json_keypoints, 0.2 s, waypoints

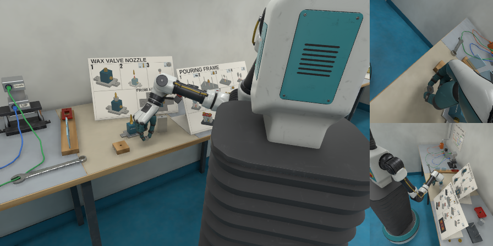R 426 -257 857, 0 0 -100, 51 86 0, 4, tips 15 34 124, 15 62 125, 7 43 68, -10 40 60, -21 39 55. Base. Camera 126 549 1382, 16 -87 -47, -98 -20 5
{"arm": {"points": [426.2, -256.9, 977.5, 420.2, -267.3, 857.5, 432.6, -246.3, 857.5], "thumb": [15.2, 33.5, 124.1], "index": [15.4, 62.3, 125.3], "middle": [6.8, 43.5, 67.9], "ring": [-9.6, 40.1, 59.9], "little": [-20.8, 39.2, 54.5]}, "base": [0.0, 0.0, 0.000]}

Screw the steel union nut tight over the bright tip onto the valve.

{"arm": {"points": [450.5, -272.5, 1012.4, 446.5, -281.4, 892.4, 454.8, -263.2, 892.4], "thumb": [16.4, 47.2, 119.8], "index": [17.4, 49.3, 121.3], "middle": [6.8, 43.4, 65.3], "ring": [-9.7, 40.2, 58.6], "little": [-20.5, 39.0, 53.4]}, "base": [-0.1, -0.1, 0.000]}
